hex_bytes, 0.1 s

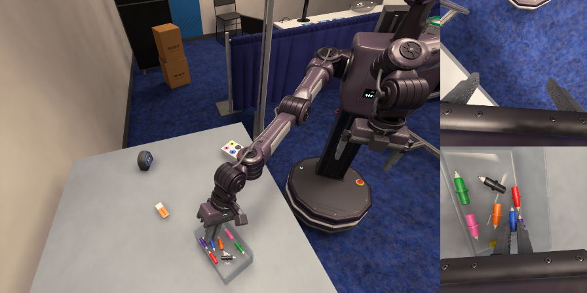R -75 623 252, -33 87 -38, -75 -48 -45, 10. L 364 466 391, 0 100 0, 92 0 -39, 110. Camera 653, -5 70 71, 100 7 0

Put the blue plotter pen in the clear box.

7FD7FA80B800800800FFF800800800800800800000
